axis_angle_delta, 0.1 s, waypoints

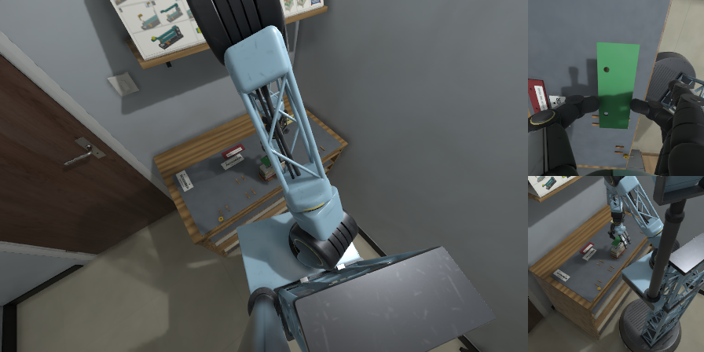R 536 -19 963, 1 -1 -100, -93 -37 -1, 46, tips 0 -37 160, 30 96 176, 0 32 160, -30 94 176. Base. Camera 4 185 1736, 48 -14 -86, -28 -96 0

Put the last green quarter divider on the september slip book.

position: -0.6 0.6 0.0; rotation: 0.04 0.16 -0.99 3.0; gripper: 3.1; thumb: 0.0 0.3 -0.2; index: 0.0 0.0 0.0; middle: 0.0 -0.6 -0.2; ring: 0.0 0.0 0.0
base: 0.0 0.0 0.1
